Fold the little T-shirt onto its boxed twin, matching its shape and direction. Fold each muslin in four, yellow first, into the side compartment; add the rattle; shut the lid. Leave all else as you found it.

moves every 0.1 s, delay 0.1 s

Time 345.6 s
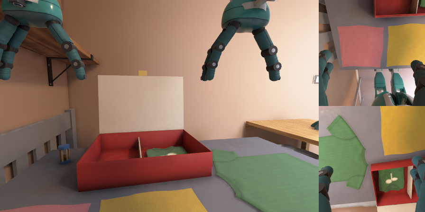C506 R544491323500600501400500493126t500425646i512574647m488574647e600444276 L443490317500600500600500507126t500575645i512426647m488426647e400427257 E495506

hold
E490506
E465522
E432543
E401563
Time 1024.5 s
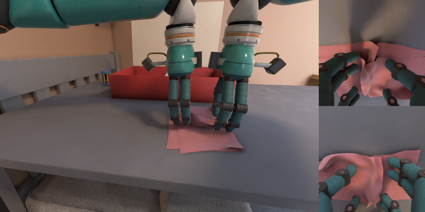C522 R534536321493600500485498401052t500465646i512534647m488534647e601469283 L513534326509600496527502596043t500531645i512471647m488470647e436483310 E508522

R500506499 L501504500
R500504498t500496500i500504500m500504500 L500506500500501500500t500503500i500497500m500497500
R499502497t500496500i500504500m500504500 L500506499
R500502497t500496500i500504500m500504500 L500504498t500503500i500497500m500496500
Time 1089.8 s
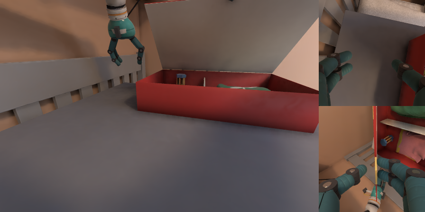C522 R540467347482563576480573435016t500483646i512516647m488516647e616446270 L471507394506590543599500486065t500542646i512460647m488460647e422461310 E508522

hold
R500500500
hold
R500501500
R500503497
R499507494500499500500
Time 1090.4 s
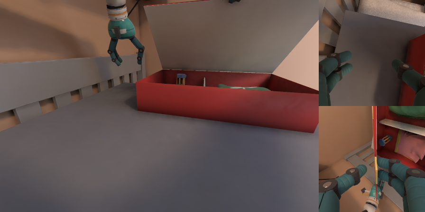C522 R540468346482563576480573435016t500483646i512516647m488516647e616447270 L471507394506590543599500486065t500542646i512460647m488460647e422461310 E508522

R498510491
R497512490
R497514489501500500500
R496516488
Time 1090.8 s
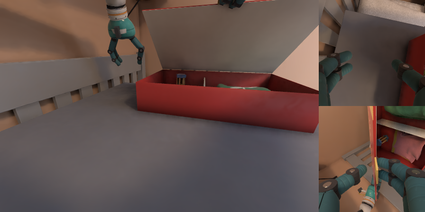C522 R538473341481562576481574435016t500483646i512516647m488516647e618449269 L471507394506590543599500486065t500542646i512460647m488460647e422461310 E508522

R496517488
R496519488
R497520488
R497520489
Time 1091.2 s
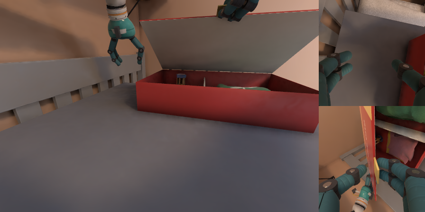C522 R537480337481562576481574435016t500483646i512516647m488516647e619453269 L471507394506590543599500486065t500542646i512460647m488460647e422461310 E508522

R497520490501500500500e501507500
R497521490t500499500i500501500
R497521491
R497522492m500501500
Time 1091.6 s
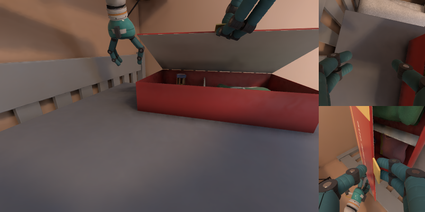C522 R535490332481561577481574436017t500482646i512516647m488516647e619457269 L471507394506590543599500486065t500542646i512460647m488460647e422461310 E508522

R498520494
R499519495t500499500i500501500
R499519496501499500500
R499518496e502509499
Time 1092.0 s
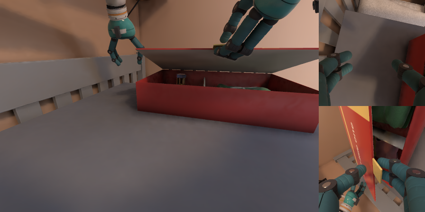C522 R535499329481561577481575436019t500482646i512517647m488518647e619462270 L471507394506590543599500486065t500542646i512460647m488460647e422461310 E508522

R499516497
R499515498
R499514498
R500513498t500499500i500501500m500500499
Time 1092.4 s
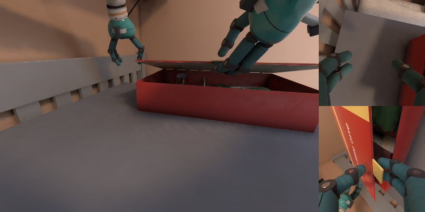C522 R534506326480560577482575436019t500481646i512517647m488518647e619467268 L470507392506590543599500486065t500542646i512460647m488460647e422462307 E508522

R500512499
R500510499
R500506500
hold
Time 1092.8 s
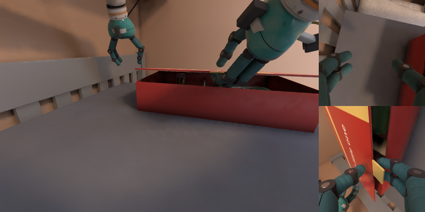C522 R534510326480561577482575436021t500481646i512518647m488519646e619470268 L470508392506590543599500486065t500542646i512460647m488460647e422462307 E508522

R500500500
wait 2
R500501500m500499501
R500503499
R500504499
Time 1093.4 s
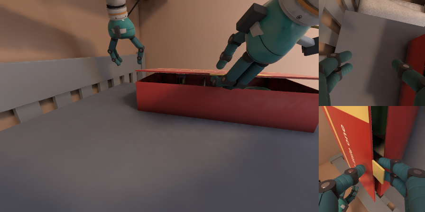C522 R534511326480560577482575436021t500480646i512518647m488519647e619471268 L470508392506590543599500486065t500542646i512460647m488460647e422462307 E508522

R500504499
R500505499m500499499
R500505500
R500504500m500499499
